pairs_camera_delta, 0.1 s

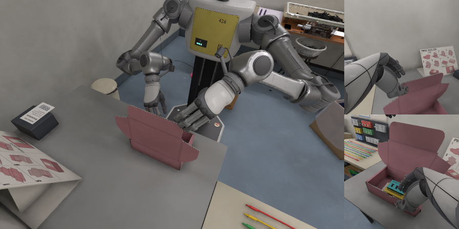R -40 2 770, 34 73 59, -31 68 -67, 33, tips 14 26 134, 25 75 136, 6 75 135, -12 75 132. L 31 4 507, -64 45 62, 40 -48 78, 32, tips 15 -27 134, 25 -75 135, 6 -75 136, -11 -76 131. Base. Camera 1484, 6 -67 -74

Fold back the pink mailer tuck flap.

R: position x=+0 y=+6 z=+6 grip=-9 thumb thumb_x=+1 thumb_y=+6 thumb_z=+0 index index_x=+0 index_y=-6 index_z=+0 middle middle_x=+0 middle_y=-5 middle_z=+0 ring ring_x=+0 ring_y=-5 ring_z=+0 | L: position x=-7 y=+5 z=+7 grip=-2 thumb thumb_x=+0 thumb_y=-3 thumb_z=-1 index index_x=+0 index_y=+0 index_z=+0 middle middle_x=+0 middle_y=+2 middle_z=-1 ring ring_x=+0 ring_y=+0 ring_z=+0
